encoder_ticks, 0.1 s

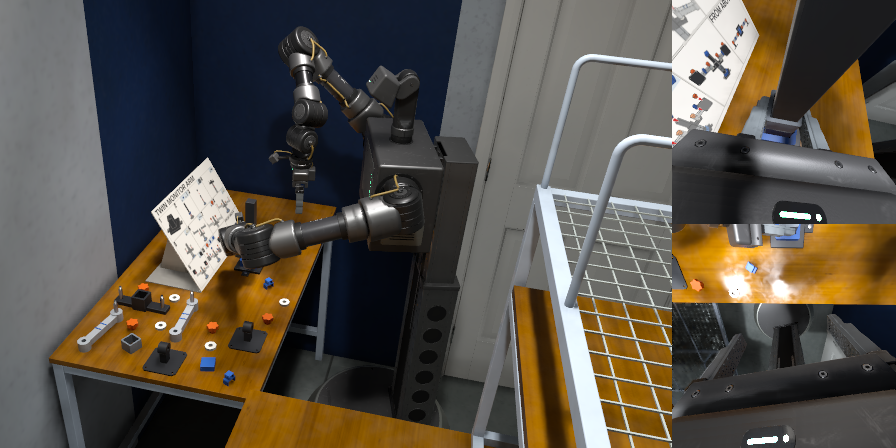R joints 134 7 -114 137 -47 19 -142, 330 -80 1082, 0 0 -100, 0 -100 0, 110. L joints 76 10 -110 82 -18 18 -117, 483 -125 878, -18 -80 -57, -97 22 0, 39. Torso joints 764. Base. Camera 361 1650 2013, -8 -86 -50, -100 5 7
3576,2128,754,3605,1517,2261,429,110,2914,2161,795,2977,1845,2255,712,39,764,0,0,2048

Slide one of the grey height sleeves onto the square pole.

3577,2128,754,3605,1517,2262,429,110,2913,2161,794,2977,1845,2254,712,54,764,0,0,2048
